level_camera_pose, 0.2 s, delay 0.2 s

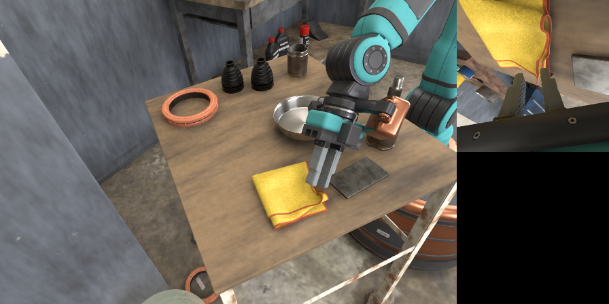R 111 442 364, -37 74 -56, 76 59 27, 22. Camera 1297, -9 69 72, 99 13 0
R528610341463574444576559527022

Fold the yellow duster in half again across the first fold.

R523604344477578441584546528028
